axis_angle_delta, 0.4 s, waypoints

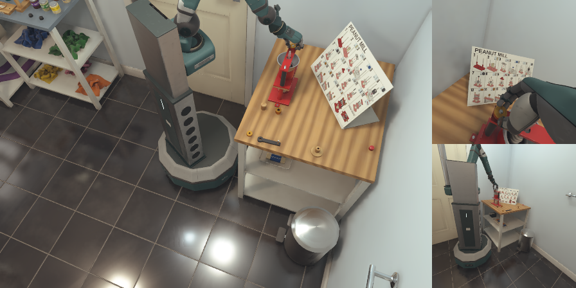R 438 -295 1008, 31 15 -94, 40 -92 -1, 17, tips 5 32 122, 24 62 125, 7 67 125. Base. Camera -533 -1038 2125, 28 43 -86, 78 -62 -6

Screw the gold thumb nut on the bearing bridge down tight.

position: -0.1 -0.1 -0.2; rotation: 0.39 0.60 -0.70 0.4; gripper: 0.2; thumb: 0.1 0.0 0.0; index: 0.0 -0.1 0.0; middle: -0.5 -0.3 -0.2
base: 0.0 0.0 0.0
